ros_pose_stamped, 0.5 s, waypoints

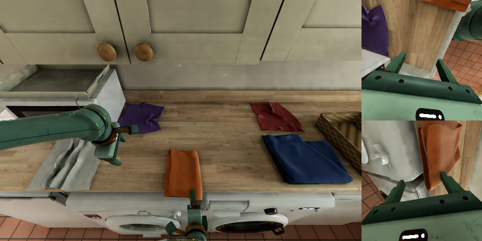R 284 -47 906, 80 0 -60, 60 1 80, 90. L 402 223 1117, 23 0 -97, -97 0 -23, 80. Base. Head 0 46. Camera 98 0 1591, 70 0 -72, 0 -100 0
right_pose: {position: {x: 0.2835, y: -0.0468, z: 0.9055}, orientation: {x: 0.628, y: 0.635, z: 0.317, w: 0.319}}
right_gripper: {position: 0.0902}
left_pose: {position: {x: 0.4022, y: 0.2231, z: 1.1170}, orientation: {x: -0.703, y: 0.702, z: -0.083, w: 0.079}}
left_gripper: {position: 0.0796}
base: {forward: 0.0000, left: 0.0000, turn_left: 0.000}
head: {pan: 0.001, tilt: 0.799}

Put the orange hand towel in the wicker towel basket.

right_pose: {position: {x: 0.2860, y: 0.0018, z: 0.9049}, orientation: {x: 0.628, y: 0.634, z: 0.321, w: 0.317}}
left_pose: {position: {x: 0.4016, y: 0.2258, z: 1.1159}, orientation: {x: -0.703, y: 0.701, z: -0.087, w: 0.084}}
base: {forward: 0.0000, left: -0.0001, turn_left: 0.000}
